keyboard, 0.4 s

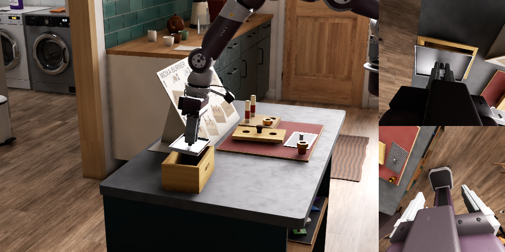R 625 356 1670, 0 100 0, 92 0 40, 94. L -1 506 1381, -14 99 -3, 28 7 96, 14. Base. Camera 1495, 0 32 95, 100 1 0

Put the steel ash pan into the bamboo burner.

L> a3 f6 s2 x14
